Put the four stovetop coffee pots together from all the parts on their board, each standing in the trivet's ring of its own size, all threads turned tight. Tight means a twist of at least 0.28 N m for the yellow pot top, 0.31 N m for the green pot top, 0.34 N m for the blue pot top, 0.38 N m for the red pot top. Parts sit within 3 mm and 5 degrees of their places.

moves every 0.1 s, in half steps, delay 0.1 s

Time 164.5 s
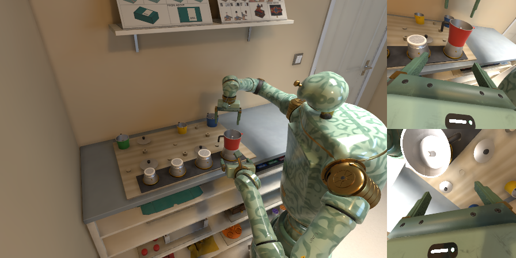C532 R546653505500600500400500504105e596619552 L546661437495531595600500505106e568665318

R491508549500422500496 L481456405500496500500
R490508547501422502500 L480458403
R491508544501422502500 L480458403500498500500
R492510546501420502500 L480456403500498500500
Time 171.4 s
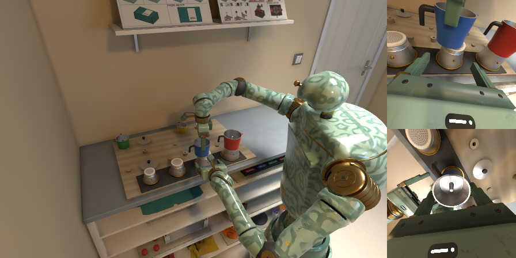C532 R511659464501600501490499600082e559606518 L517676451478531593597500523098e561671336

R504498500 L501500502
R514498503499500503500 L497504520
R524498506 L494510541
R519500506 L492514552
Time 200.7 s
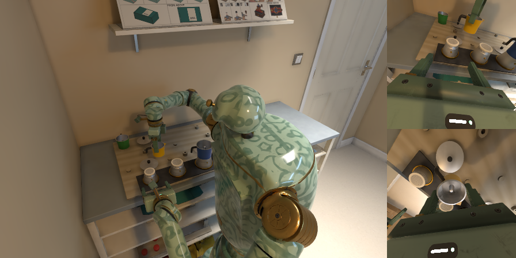C532 R457662458500600500498500600064e494624518 L460672410464531588593500537085e514675300

R469512403499464503500e415502434 L490526551500500500497
R476516421499474503500e439494446 L493514526
R485516444498484501500e460494462 L498506507
R493510471e482498481
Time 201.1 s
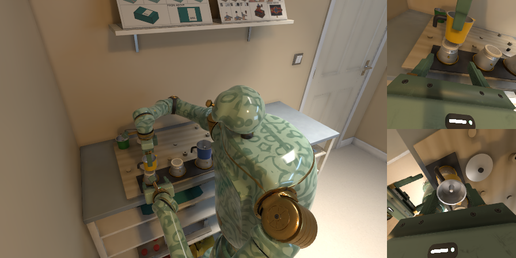C532 R451665438500600501471499596064e474626503 L457678421465531588593500537082e511678311

L502500499
R501500502500500500500
hold
hold
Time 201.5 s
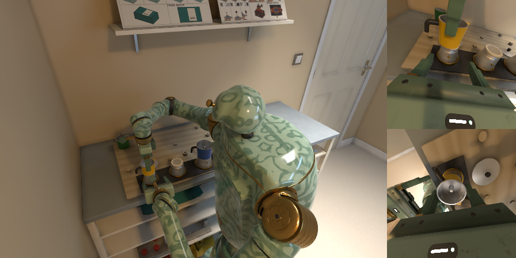C532 R450666434500600500468500595064e472626501 L458678421465531588593500537082e511678311

R504498505 L484506519
R508498510 L468514540
R505500509 L468518551
R501504504 L474516550
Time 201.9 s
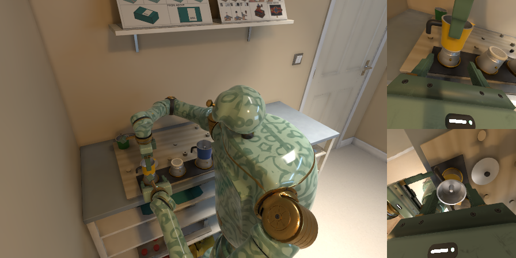C532 R451666435500600501468499595064e473626502 L454680425465531588593500537082e509678316

R500506500 L482512543
R502508499 L489510532
R502510499 L494506519
R502510499 L497502510
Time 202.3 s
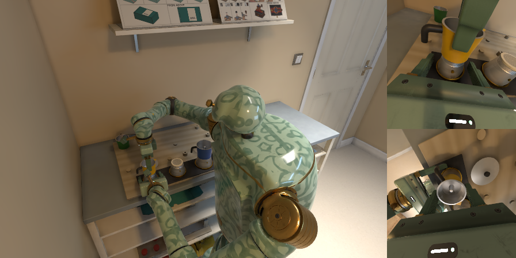C532 R451668435500600501468499595064e473626502 L449683435465531588593500537082e506677325

R502508499
R500506500
hold
hold
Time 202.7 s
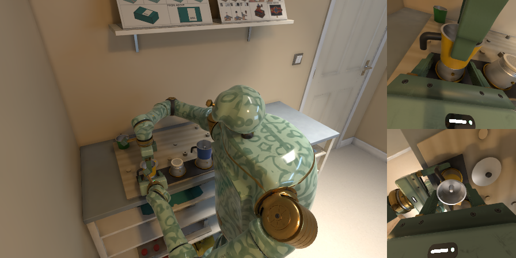C532 R451670435500600500468500595064e473627502 L449683436465531588593500537082e506677327

L500500500
hold
L501500502501502502464
R500502500
L500498500500500500500
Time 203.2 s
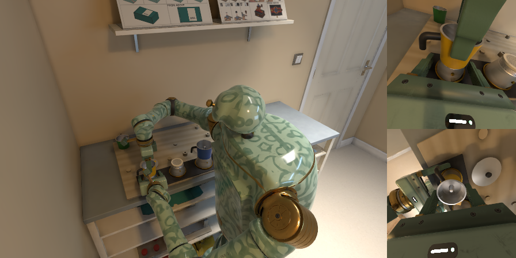C532 R451670435500600500468500595064e473627502 L449683436465530589593500537068e506677327

L497500497
R501502502500508500500
R501502502500548500500 L499502496
R501502502500590500500
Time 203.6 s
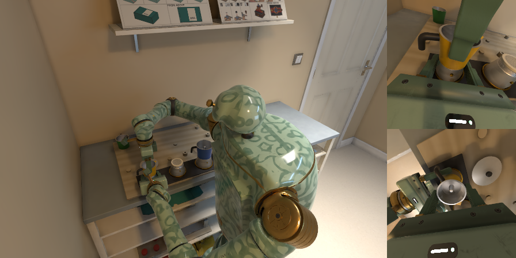C532 R451670435500600500475500597064e474627503 L449683436465530589593500536061e506676327

R501502502500610500500
R501502502500612500500
R501502502500614500500e500526496
R501502502500614500500
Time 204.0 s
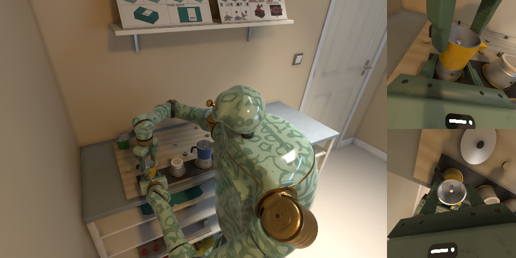C532 R451670435500600500543500591064e474630502 L449683436465530589593500536061e506677327

R503502501500614500500
R502502499500614500500e501512497
R502502499500614500500e502504499
R502502499500614500500e501500502
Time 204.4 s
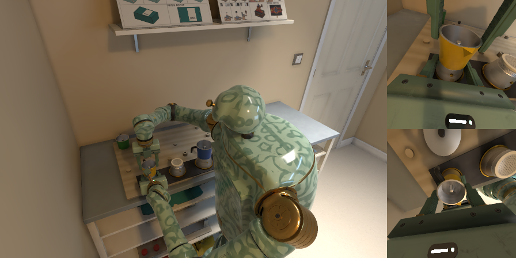C532 R451670435500600500599500517064e474635501 L449683436465530589593500536061e506677327

R503502501500612500500
R503502501500612500500e502504499
R502502499502612499500e501494502
R502502499502612499500
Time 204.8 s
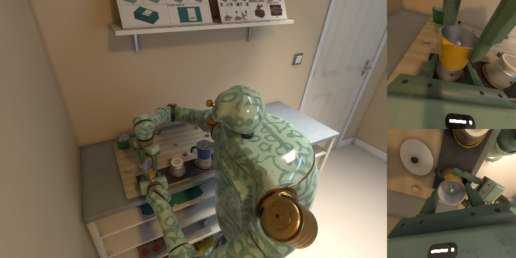C532 R451670435499600500584500446064e474635501 L449683436465530589593500536060e506677327

R502502499499614498500e500502500
R500502500500612500500e501498502
R500502500502612499500e498494501
R500502500500612500500
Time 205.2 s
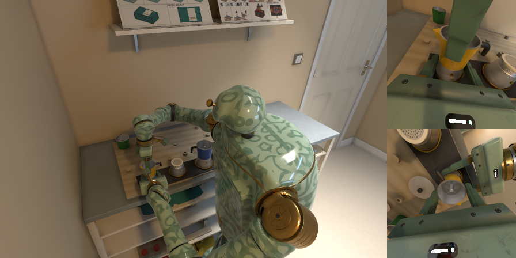C532 R451670435500600500505500400064e474635501 L449683436465530589593500536060e506676326

R500502500500612500500e500502500
R500502500502612499500e498496501
R500502500500614500500
R500502500500614500500e500500500
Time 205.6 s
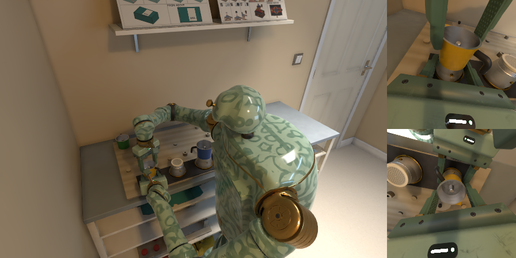C532 R451670435499600500428500430064e473635501 L449683436465530589593500536060e506677326

R500502500499612498500e501494502
R498502501499612498500
R499502503502612499500e499504498
R501502502502614499500
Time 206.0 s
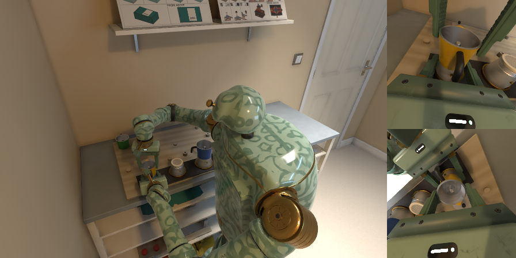C532 R451670435500600500400500507064e473635501 L449683436465530589593500536060e506677326

R501502502500614500500
R501502502500606500500
R501502502499566498500
R500502500499524498516
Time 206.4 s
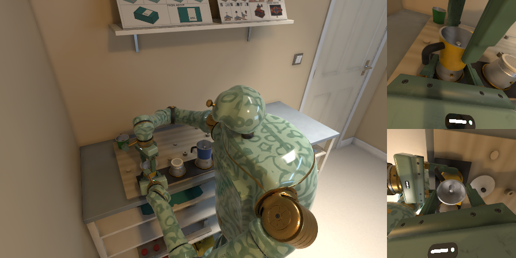C532 R451670435499600500430499572064e473638500 L449683436465530589593500536060e506677326

hold
R500502500
R500500500500498500500
R500498500500492500500
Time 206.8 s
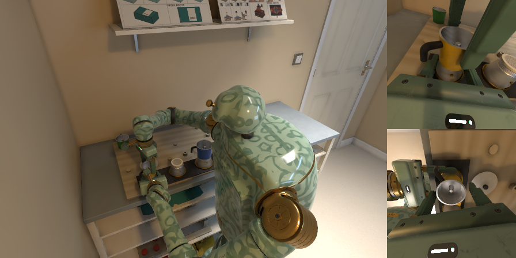C532 R451671435500600500438500579080e473639499 L449683436465530589593500536060e506677326

R500492500500454500500
R500484500500414500500
R502482499500396500500
R502482499500392500500
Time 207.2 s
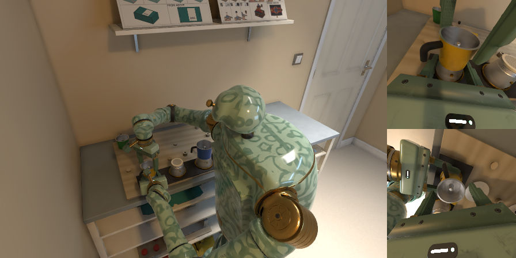C532 R451669435500600500411500545080e473636500 L449683436465530589593500536060e506677326

R500484500498392501500
R500486500498392501500
R502492499500394500500
R502496499500394500500
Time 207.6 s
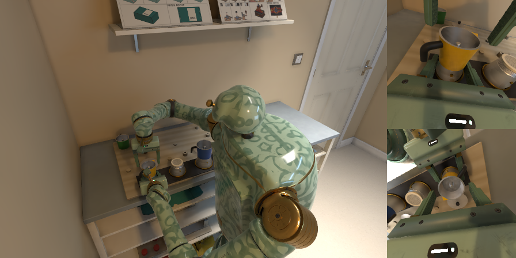C532 R451666435500600500406500466080e473630501 L449683436465530589593500536060e506677326

R500498500500392500500
R500500500500392500500
R500500500500394500500
R500500500500394500500
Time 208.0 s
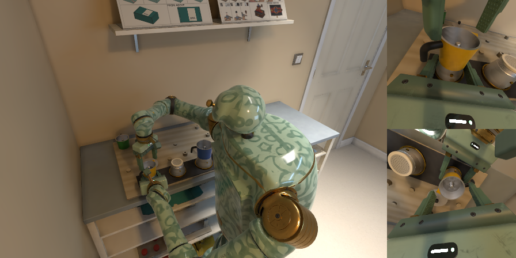C532 R451666435500600500459500409080e473625502 L449683436465530589593500536060e506677326

R500504500498392501500
R501508502498392501500
R501512502500392500500
R500516500500394500500
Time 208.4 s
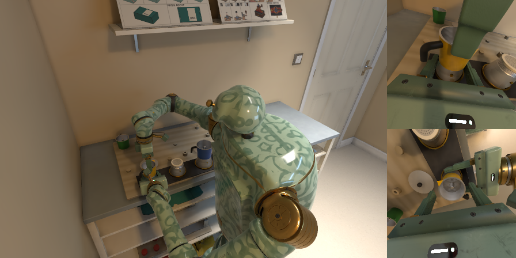C532 R451667435500600500538500408080e474622503 L449683436465530589593500537060e506677326

R500518500500394500500
R500516500500400500500
R500510500500436500500
R500502500500478500475
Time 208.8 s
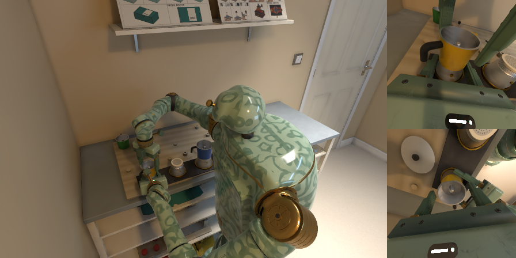C532 R451671435500600500591500458080e474621503 L449683436465530589593500537060e506677326

hold
hold
hold
R500500500500508500500
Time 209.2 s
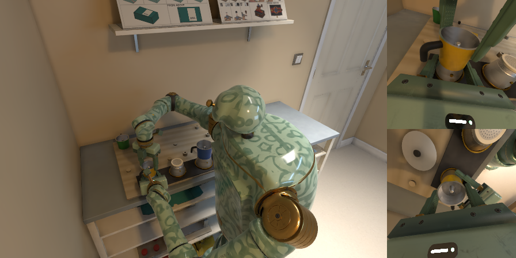C532 R451671435500600500592500462063e474621503 L449683436465530589593500536060e506677326

R500500500500544500500
R500500500500586500500
R499500498500604500500
R499500498500606500500
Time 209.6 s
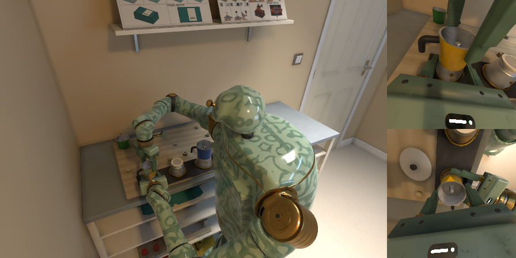C532 R451671435500600500568500427063e474622503 L449683436465530589593500536060e506677326

R499500498501608502500
R500500500501608502500
R498500501500608500500
R498500501500608500500
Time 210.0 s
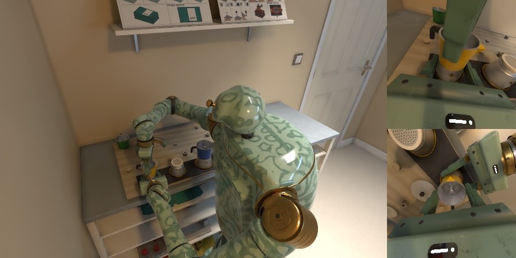C532 R452671435500600500494500400063e474626503 L449683436465530589593500536060e506677326

R498500501502608499500
R498500501502608499500
R498500501502608499500
R498500501502608499500
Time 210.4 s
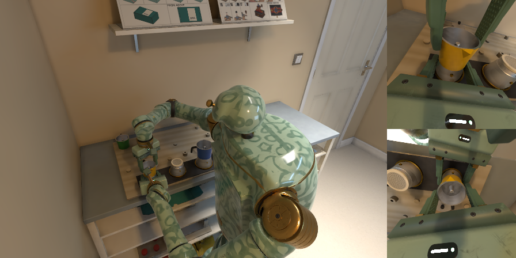C532 R451671435500600500424500436063e474630502 L449682436465530589593500536060e506677327

R498500501502608499500
R501500502501606502500
R501500502501608502500
R499500503500608500500
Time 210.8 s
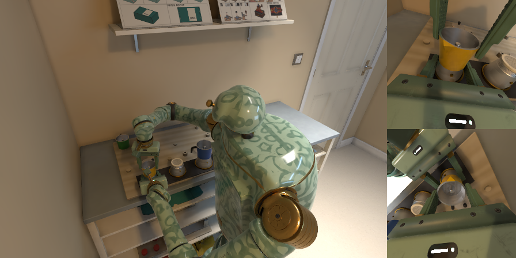C532 R451671435499600500401499511063e473634501 L449682436465530589593500536060e506677327

R499500503502608499500
R499500503502600499500
R501500502500562500500
R501500502501522502500
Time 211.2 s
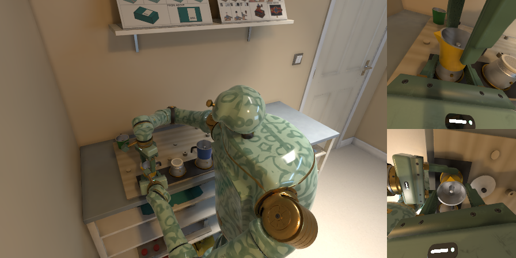C532 R451671435500600500435500576063e473638500 L449682436465530589593500536060e506677327

hold
hold
R501500502500500500517
hold
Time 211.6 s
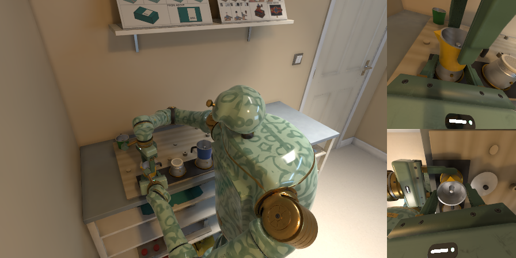C532 R451671435500600500438500579064e473639500 L449682436465530589593500536060e506677327

hold
hold
R499498498500490500500
R499488498500450500500
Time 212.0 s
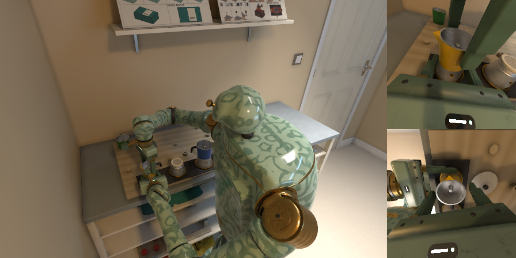C532 R451671435500600500438500578080e474639500 L449682436465530589593500536059e506677326

R500478500500408500500
R502476499500388500500
R502478499500386500500
R500486500500386500500
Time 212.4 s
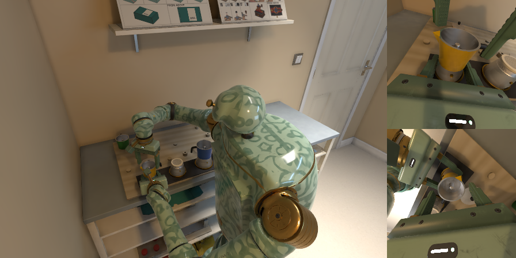C532 R451667435500600500402500521080e473633501 L449682436465530589593500536059e506677327

R500496500500384500500
R502500499500384500500
R502500499498384501500
R500498500498384501500
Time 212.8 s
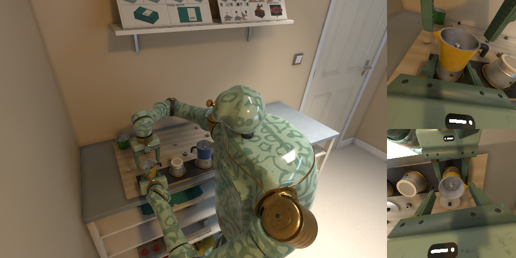C532 R451666435500600500421500439080e473628502 L449682436465530589593500536059e506677326

R500500500500384500500
R500504500500386500500
R500508500500386500500
R501512502500384500500
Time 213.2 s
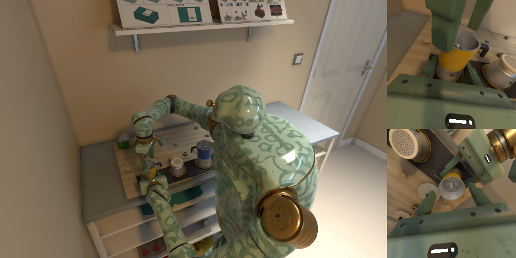C532 R451667435500600500495500400080e473624502 L449682436465530589593500536059e506677327

R501516502500384500500
R500518500498384501500
R500516500498392501500
R500510500500434500500
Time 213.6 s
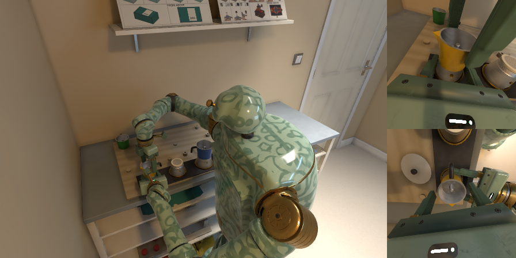C532 R451670435500600500573500432080e474622503 L449682436465530589593500537059e506677326

R500504500500476500474
hold
hold
hold
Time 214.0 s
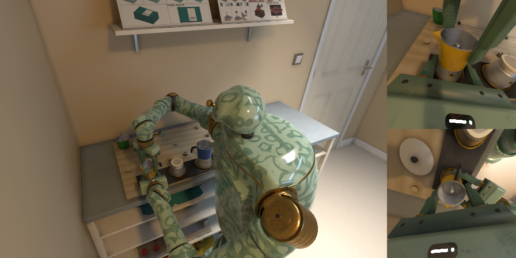C532 R451671435500600500586500448063e474622504 L449682436465530589593500537059e506677326

R500498500500510500500
R500498500500548500500
R500498500500592500500
R499498498500610500500
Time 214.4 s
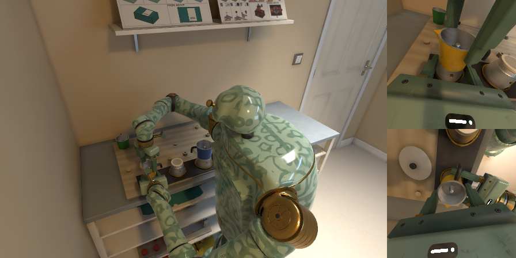C532 R451671435500600500570500429063e474622504 L449682436465530589593500536059e506677327

R499500498500614500500
R499500498500614500500
R498500501500616500500
R498500501500614500500
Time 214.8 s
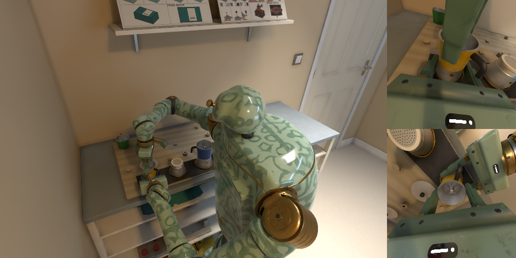C532 R452671435500600500502500400063e474626503 L449682436465530589593500536059e506677327

R498500501502614499500
R498500501502614499500
R498500501500616500500
R499500503500616500500e501512497
